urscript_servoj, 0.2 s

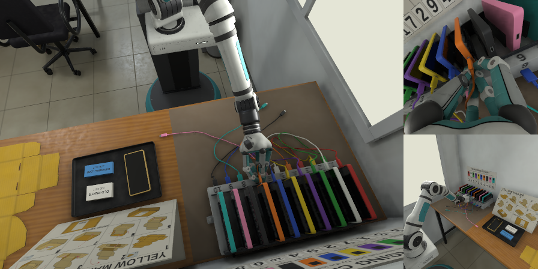R joints -22 43 96 -140 35 -35, 823 212 907, 95 -1 -32, -32 -14 -94, 0, tips 0 -5 150, 19 -6 143, 10 -4 148, 5 6 148, -5 4 149. Torso joints 564. Base. Camera 921 6 1599, -39 5 -92, 18 98 -2
servoj([-0.3868, 0.7440, 1.6675, -2.4406, 0.6072, -0.6180])
rq_move(255)
set_thumb([0.000, -0.005, 0.150])
set_index([0.019, -0.006, 0.143])
set_middle([0.010, -0.004, 0.148])
set_ring([0.005, 0.006, 0.148])
set_little([-0.005, 0.004, 0.149])
set_torso([0.564])
set_base([0.000, 0.000, 0.0000])

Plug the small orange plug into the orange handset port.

servoj([-0.3854, 0.7474, 1.6613, -2.4447, 0.6030, -0.6188])
rq_move(182)
set_thumb([0.000, 0.025, 0.131])
set_index([-0.003, 0.001, 0.129])
set_middle([-0.018, -0.025, 0.124])
set_ring([0.018, -0.025, 0.124])
set_little([0.030, 0.008, 0.124])
